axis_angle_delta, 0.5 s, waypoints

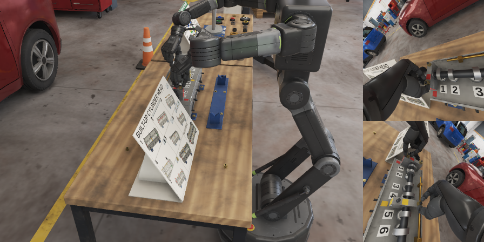R 517 -102 192, 0 0 -100, 35 94 0, 6, tips 16 32 124, 16 60 125, 7 45 63, -10 42 56, -22 42 51. L 450 93 191, 0 0 -100, -87 -50 0, 8, tips 15 -30 125, 16 -63 125, 6 -44 74, -10 -40 66, -22 -39 60. Base. Camera 200 1379 860, 16 -82 -55, -98 -18 -1

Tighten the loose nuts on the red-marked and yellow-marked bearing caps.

right position: -0.1 0.1 -0.4; rotation: 0.00 0.00 1.00 53.0; gripper: 0.7; thumb: 0.0 0.0 0.0; index: 0.0 0.2 0.0; middle: 0.0 -0.2 0.5; ring: 0.0 -0.2 0.4; little: 0.0 -0.1 0.4
left position: -0.2 0.0 -0.3; rotation: 0.00 0.01 1.00 52.4; gripper: 0.7; thumb: 0.0 0.0 0.0; index: 0.0 0.0 0.0; middle: 0.0 0.0 0.0; ring: 0.0 0.0 0.0; little: 0.1 0.0 -0.1
base: 0.0 0.0 0.0
